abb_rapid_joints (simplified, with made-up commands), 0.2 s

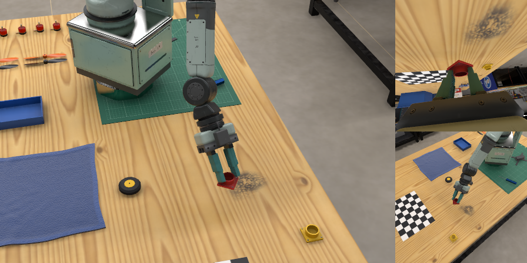R joints -80 61 -23 98 -29 -20 47, 292 543 97, 33 57 -75, -87 50 0, 32. Camera 1172 950 1051, -67 -38 -64, -50 86 2
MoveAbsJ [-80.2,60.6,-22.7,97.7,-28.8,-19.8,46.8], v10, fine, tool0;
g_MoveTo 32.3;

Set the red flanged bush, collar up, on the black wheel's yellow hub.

MoveAbsJ [-77.2,58.5,-24.5,106.1,-29.6,-27.4,43.4], v300, fine, tool0;
g_MoveTo 24.2;
